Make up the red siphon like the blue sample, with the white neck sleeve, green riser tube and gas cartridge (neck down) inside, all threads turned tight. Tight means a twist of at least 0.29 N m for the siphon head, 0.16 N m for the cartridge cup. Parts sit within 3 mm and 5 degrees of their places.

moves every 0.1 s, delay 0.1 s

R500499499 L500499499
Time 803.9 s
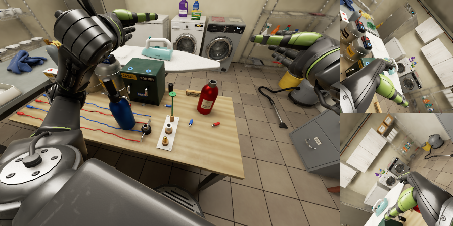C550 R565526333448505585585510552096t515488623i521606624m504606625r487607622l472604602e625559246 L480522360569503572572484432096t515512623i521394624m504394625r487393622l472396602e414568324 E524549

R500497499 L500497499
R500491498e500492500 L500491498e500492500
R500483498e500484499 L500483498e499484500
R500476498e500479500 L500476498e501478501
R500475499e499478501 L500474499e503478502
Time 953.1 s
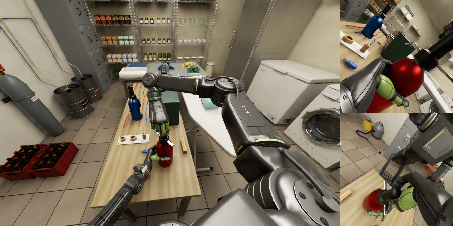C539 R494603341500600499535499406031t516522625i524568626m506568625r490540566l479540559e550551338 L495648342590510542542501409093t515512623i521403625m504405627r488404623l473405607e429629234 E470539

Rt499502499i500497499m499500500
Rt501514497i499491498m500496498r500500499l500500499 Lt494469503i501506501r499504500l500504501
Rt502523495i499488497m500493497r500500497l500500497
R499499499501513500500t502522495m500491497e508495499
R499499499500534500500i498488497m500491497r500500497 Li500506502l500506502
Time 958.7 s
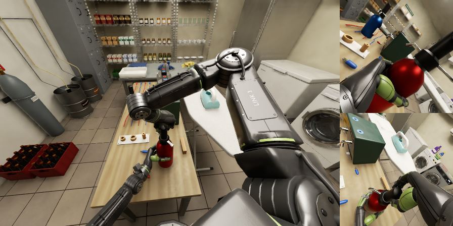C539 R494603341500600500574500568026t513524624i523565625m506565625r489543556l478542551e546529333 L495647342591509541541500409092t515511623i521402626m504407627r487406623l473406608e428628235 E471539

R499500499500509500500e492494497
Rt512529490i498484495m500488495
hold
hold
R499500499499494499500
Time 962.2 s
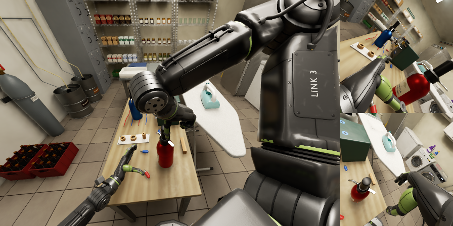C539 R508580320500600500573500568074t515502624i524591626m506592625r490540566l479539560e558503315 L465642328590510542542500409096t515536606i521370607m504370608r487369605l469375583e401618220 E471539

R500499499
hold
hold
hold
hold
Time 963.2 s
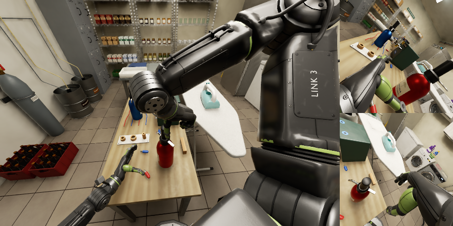C539 R508579320500600500573500568074t515502624i524591626m506592625r490540566l479539560e558503315 L465642328590510542542500409096t515536606i521370607m504370608r487369605l469375583e401618220 E471539

done
